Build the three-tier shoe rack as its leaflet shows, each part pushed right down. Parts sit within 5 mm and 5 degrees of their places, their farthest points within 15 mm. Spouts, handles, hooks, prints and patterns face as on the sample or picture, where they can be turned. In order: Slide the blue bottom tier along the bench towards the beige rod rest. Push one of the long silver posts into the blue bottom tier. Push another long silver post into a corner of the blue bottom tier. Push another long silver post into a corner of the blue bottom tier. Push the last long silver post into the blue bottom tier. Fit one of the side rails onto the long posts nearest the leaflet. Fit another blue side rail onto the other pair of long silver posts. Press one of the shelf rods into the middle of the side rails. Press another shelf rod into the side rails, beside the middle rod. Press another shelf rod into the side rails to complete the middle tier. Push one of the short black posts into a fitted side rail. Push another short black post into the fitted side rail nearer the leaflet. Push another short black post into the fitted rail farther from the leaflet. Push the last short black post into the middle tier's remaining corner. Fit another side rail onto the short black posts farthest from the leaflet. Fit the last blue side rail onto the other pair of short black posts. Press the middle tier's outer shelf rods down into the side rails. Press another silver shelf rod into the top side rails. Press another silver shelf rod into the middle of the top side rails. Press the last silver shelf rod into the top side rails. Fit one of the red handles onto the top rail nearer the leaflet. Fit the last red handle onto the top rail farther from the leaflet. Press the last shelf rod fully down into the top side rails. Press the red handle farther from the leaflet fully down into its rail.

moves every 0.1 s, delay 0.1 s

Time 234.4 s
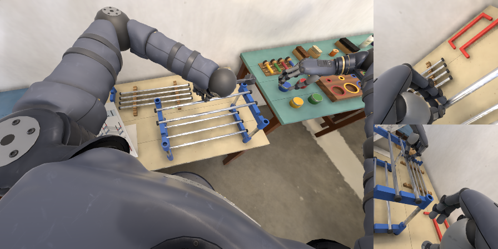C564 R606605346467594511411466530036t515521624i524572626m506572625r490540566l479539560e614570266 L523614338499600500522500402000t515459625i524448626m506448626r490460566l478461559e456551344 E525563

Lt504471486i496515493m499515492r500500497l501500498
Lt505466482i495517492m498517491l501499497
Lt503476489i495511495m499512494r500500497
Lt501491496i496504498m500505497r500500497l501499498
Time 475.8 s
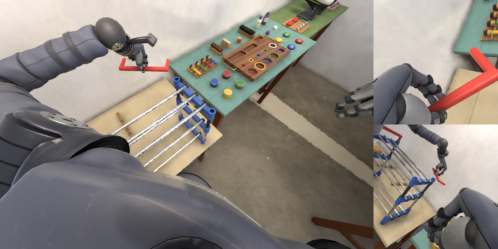C564 R610579297460591515415458532000t513541624i524547625m506551624r490541561l479540555e634571211 L457601370500600500499500400012t515468624i524441625m506440625r490457556l478458551e387563308 E525563

B500500573
L499500500 B500500576
B500500579
B500500580
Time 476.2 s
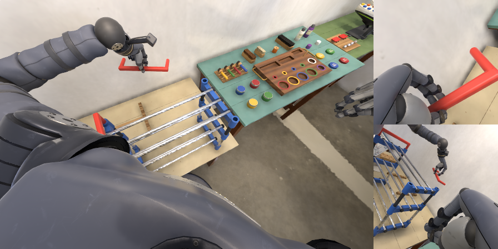C564 R610579297460591515415458532000t513541624i524547625m506551624r490541561l479540555e634571214 L456601370500600500499500400012t515468624i524441625m506440625r490457556l478458551e385563305 E525563

B500500580
B500500579
B500500576
B500500572
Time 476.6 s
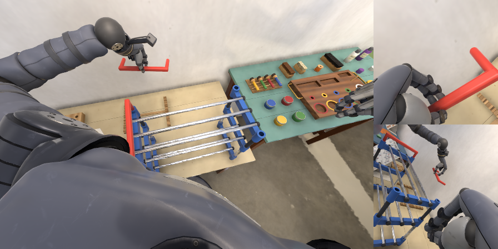C564 R610579297460591515415458532000t513541624i524547625m506551624r490541561l479540555e634571210 L456601370500600500499500400012t515468624i524441625m506440625r490457556l478458551e388562308 E525563

B500500567
B500500561
B500500554
B500500546
